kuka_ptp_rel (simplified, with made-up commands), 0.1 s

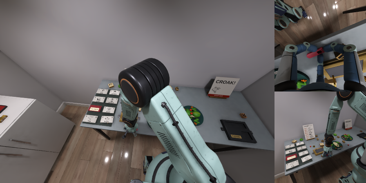R joints -48 46 127 -25 6 38, 241 282 -1, 0 0 -100, 82 58 0, 20, tips 0 -18 133, 15 9 132, -16 9 132. Torso joints 324. Base. Camera 42 218 768, 61 7 -79, 11 -99 0

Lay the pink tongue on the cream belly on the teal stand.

PTP_REL {A1 -0.01, A2 0.01, A3 -0.02, A4 0.05, A5 0.02, A6 -0.04}
GRIP(15.8)
SET_thumb({thumb_x 0.0, thumb_y -4.0, thumb_z 0.0})
SET_index({index_x -1.0, index_y -0.5, index_z 0.0})
SET_middle({middle_x -3.2, middle_y 1.7, middle_z 0.0})
